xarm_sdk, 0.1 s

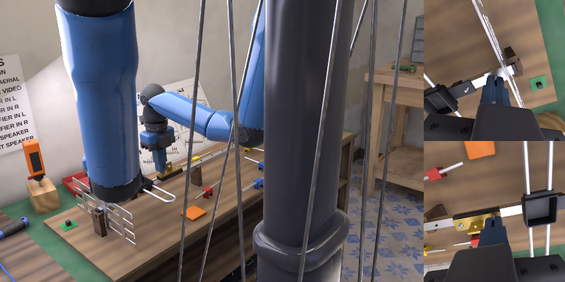R 470 -156 132, 0 -1 -100, 3 100 -1, 2. L 470 33 120, 0 0 -100, 58 81 0, 2. Base. Camera -421 512 666, 65 -65 -38, -72 -69 -4
right.set_servo_cartesian([470.1, -156.3, 131.7, -179.6, 0.0, 178.4])
right.set_gripper_position(20)
left.set_servo_cartesian([470.1, 33.2, 120.1, -179.9, 0.1, 144.6])
left.set_gripper_position(20)
base.move(0.0, 0.0, 0.0)

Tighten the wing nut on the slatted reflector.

right.set_servo_cartesian([469.0, -156.5, 133.5, -179.7, 0.0, 158.3])
right.set_gripper_position(156)
left.set_servo_cartesian([470.1, 34.6, 121.8, -179.8, 0.1, 124.5])
left.set_gripper_position(66)
base.move(0.2, 0.2, 0.0)
